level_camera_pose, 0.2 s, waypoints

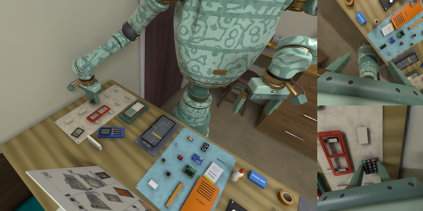R -300 638 622, 0 100 1, -87 0 49, 39. L 352 397 377, 0 100 0, -100 0 -3, 110. Base. Camera 1483, 5 72 69, 100 -7 0
R425659406500600501413500549039 L588599344500600500400500497110 B500500500

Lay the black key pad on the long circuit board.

R425659406500600501413500548037
